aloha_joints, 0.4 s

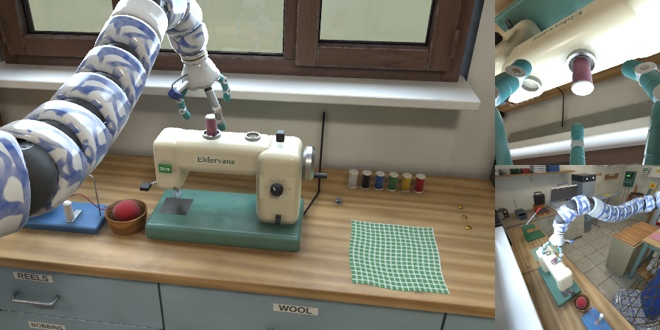R joints 7 26 -27 10 -19 -34 -41, 870 215 340, 30 10 -95, 19 97 16, 110, tips 0 -64 148, 54 31 148, -54 31 148. Torso joints 742. Camera 294 -733 796, 51 71 -48, 81 -59 -1
[0.121, 0.447, -0.463, 0.167, -0.323, -0.595, -0.712, 0.77, 0.000, -0.064, 0.148, 0.054, 0.031, 0.148, -0.054, 0.031, 0.148, 0.742]

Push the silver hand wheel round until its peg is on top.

[0.376, 0.409, -0.616, 0.186, -0.513, -0.594, -0.875, 1.00, 0.000, -0.084, 0.146, 0.070, 0.041, 0.147, -0.070, 0.041, 0.146, 0.742]
